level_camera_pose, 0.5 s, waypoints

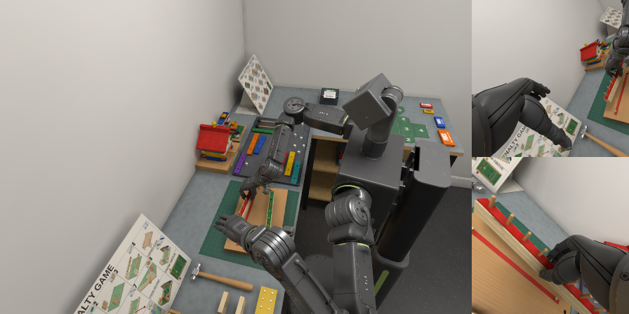R -5 944 811, 0 100 0, -96 0 27, 16, tips 15 27 105, 18 57 106, 3 56 107, -8 34 56, -18 32 50. L -45 664 442, -22 94 26, 60 34 -72, 81, tips 13 10 103, 18 -89 104, 3 -90 105, -11 -90 102, -24 -88 86. Base. Camera 1845, -4 66 75, 100 7 0
R499736453500600500404500527016t500500500i500500500m500500500r500500500l500500500 L489666360478594526560534428081t500500500i500500500m500500500r500500500l500500500 B500500500

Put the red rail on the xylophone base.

R496746446500600499404500527002t500520493i500491498m501491497l500500499 L489666361478594526560534428081
